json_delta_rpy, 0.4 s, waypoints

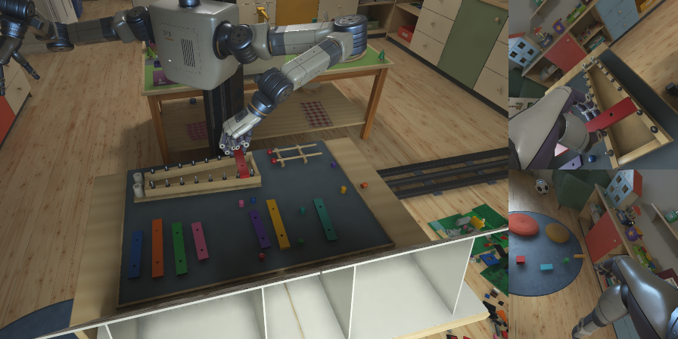R 536 -321 252, 0 0 -100, 100 0 0, 96, tips 15 -12 123, 21 106 124, 4 106 125, -13 107 122, -28 104 102. L 372 370 137, 0 0 -100, -67 74 0, 20, tips 15 -29 124, 24 -64 125, 7 -64 125, -10 -41 57, -22 -42 51. Base. Camera 1007 771 720, -66 -36 -66, -48 88 0

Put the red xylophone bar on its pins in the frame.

{"right": {"position": {"x": -0.2, "y": 0.0, "z": -0.1}, "rotation": {"roll": -0.1, "pitch": 0.0, "yaw": 0.0}}, "left": {"position": {"x": -55.0, "y": -2.4, "z": -41.6}, "rotation": {"roll": -0.2, "pitch": 0.2, "yaw": 0.0}, "grip": 0.05, "thumb": {"thumb_x": 2.3, "thumb_y": -26.4, "thumb_z": -10.0}, "index": {"index_x": -2.2, "index_y": 13.5, "index_z": -4.8}, "middle": {"middle_x": -1.1, "middle_y": 13.2, "middle_z": -5.8}, "ring": {"ring_x": 0.0, "ring_y": -1.0, "ring_z": -1.0}, "little": {"little_x": 0.2, "little_y": -0.4, "little_z": -0.3}}, "base": {"forward": -0.1, "left": 0.1, "turn_left": 0.0}}
